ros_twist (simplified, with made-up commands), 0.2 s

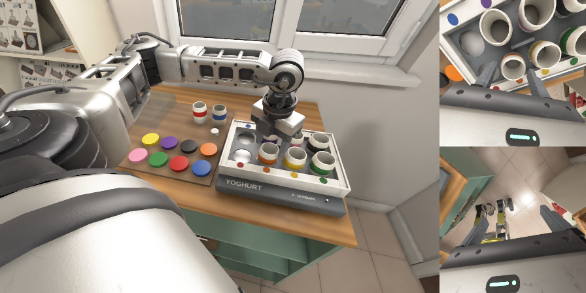R 310 -290 285, 0 0 -100, 0 -100 0, 110. L 430 201 110, 12 0 -99, -5 -100 0, 64. Base. Head 46 45. Camera 97 58 445, 49 50 -71, 72 -70 0

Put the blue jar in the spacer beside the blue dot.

right_twist: {linear: {x: 0.000, y: 0.000, z: 0.000}, angular: {x: 0.00, y: 0.00, z: 0.00}}
right_gripper: {position: 0.110}
left_twist: {linear: {x: 0.021, y: 0.077, z: 0.146}, angular: {x: -0.01, y: 0.03, z: 0.00}}
left_gripper: {position: 0.064}
cmd_vel: {linear: {x: 0.000, y: 0.000}, angular: {z: 0.00}}
head: {pan: 0.00, tilt: 0.00}
